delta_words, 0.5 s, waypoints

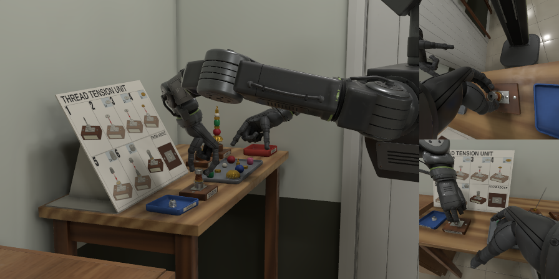R 105 299 1573, -32 78 -54, -86 0 51, 61, tips 13 -11 103, 13 89 104, 5 37 63, -9 33 56, -18 33 50. L -26 342 1473, -25 97 -7, -93 -26 -27, 25, tips 13 -21 104, 20 -58 105, 6 -58 105, -8 -34 55, -18 -33 50. Base. Camera 409, 0 18 98, 100 0 0

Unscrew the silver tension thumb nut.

R right 0 tipaway 0 close 1t500500500i501500500m500499500r500500500l500500500 L left 1 down 1 tipaway 0 close 9t500496500i500504500m500507500l500500499 B500500500
